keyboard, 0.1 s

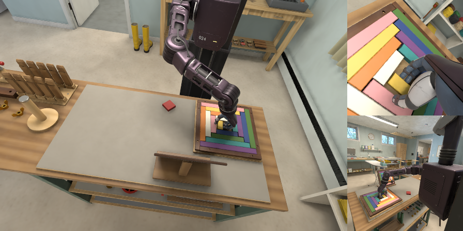R 269 618 414, -32 95 4, 94 32 -12, 32, tips 13 17 104, 20 62 105, 5 61 105, -8 34 55, -18 33 48. Base. Camera 665, 7 81 59, 100 -9 0

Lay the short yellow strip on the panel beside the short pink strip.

> a3 w1
